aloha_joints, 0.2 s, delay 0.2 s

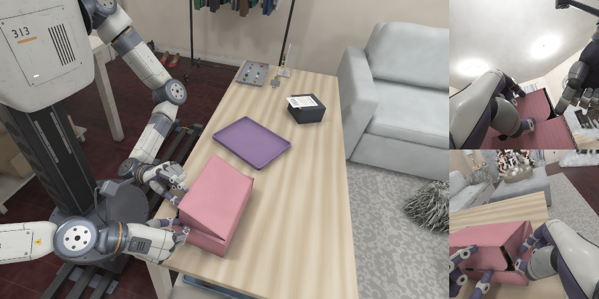R joints 65 55 -96 100 21 -9 117, 574 -125 80, 6 79 -61, 100 -7 1, 2, tips 19 36 123, 16 61 124, 6 43 71, -10 40 63, -21 39 57. L joints 36 13 -91 84 -81 -81 122, 538 -63 102, 95 -24 -19, -23 -12 -97, 25, tips 13 -20 124, 13 -78 126, 6 -43 74, -10 -40 66, -21 -39 59. Torso joints 626. Base. Camera 786 -385 638, -29 68 -68, 90 44 6
[0.635, 0.228, -1.591, 1.475, -1.422, -1.415, 2.137, 0.26, 0.013, -0.020, 0.124, 0.013, -0.078, 0.126, 0.006, -0.043, 0.074, -0.010, -0.040, 0.066, -0.021, -0.039, 0.059, 1.127, 0.962, -1.670, 1.750, 0.374, -0.161, 2.034, 0.02, 0.019, 0.036, 0.123, 0.016, 0.061, 0.124, 0.006, 0.043, 0.071, -0.010, 0.040, 0.063, -0.021, 0.039, 0.057, 0.626, 0.000, 0.000, 0.000]

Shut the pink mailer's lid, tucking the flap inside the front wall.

[0.586, 0.094, -1.555, 1.247, -1.480, -1.549, 2.441, 0.19, 0.017, -0.009, 0.126, 0.019, -0.043, 0.116, 0.006, -0.043, 0.074, -0.010, -0.040, 0.066, -0.021, -0.039, 0.059, 1.125, 0.946, -1.683, 1.727, 0.378, -0.157, 2.033, 0.08, 0.015, 0.032, 0.125, 0.015, 0.063, 0.125, 0.006, 0.043, 0.073, -0.010, 0.040, 0.064, -0.021, 0.039, 0.058, 0.625, 0.000, 0.000, 0.000]
